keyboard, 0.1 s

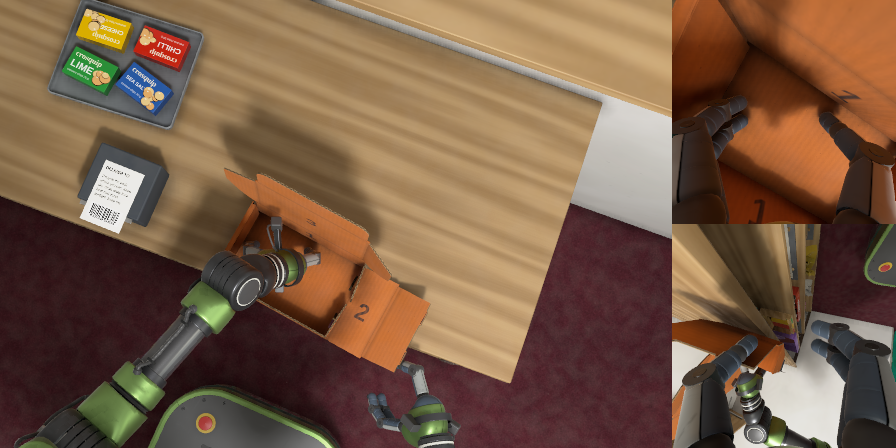R 97 1499 -53, -50 66 56, -41 39 -83, 59, tips 0 -39 146, 12 38 147, -12 38 147. L -95 1507 182, -3 95 32, 100 4 -1, 80, tips 0 49 145, 12 -48 147, -12 -48 146. Base. Camera 2309, 0 99 15, 100 0 0

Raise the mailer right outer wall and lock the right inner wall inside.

R> a14 r14 w9 i3 q2 l2 L> z6
